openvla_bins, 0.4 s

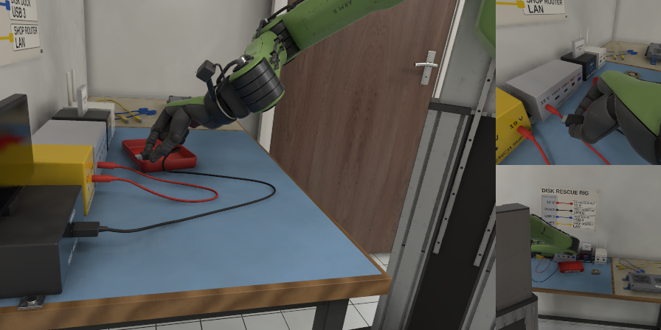R -168 -24 639, -62 78 4, -49 -43 76, 6, tips 15 33 124, 15 64 125, 7 45 63, -10 43 56. Base. Camera 268, 10 -94 -33

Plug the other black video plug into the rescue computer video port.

84 132 154 120 166 147 0 128 128 128 128 128 128 128 128 128 128 128 128 128 128 128
